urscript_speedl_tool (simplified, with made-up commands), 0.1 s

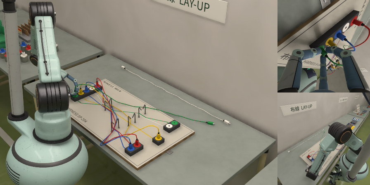R -348 1000 1631, 65 74 -16, 71 -67 -19, 16, tips 0 -16 143, 15 6 146, -15 7 146. Base. Camera 1044, 0 52 85, 100 1 0

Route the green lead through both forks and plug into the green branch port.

speedl(in_tool([0.003, 0.004, -0.027, 0.00, 0.00, 0.00]), a=5)
rq_move(212)
set_thumb([0.000, -0.018, 0.007])
set_index([0.000, 0.000, 0.000])
set_middle([0.000, 0.000, 0.000])
set_base([0.000, 0.000, 0.00])
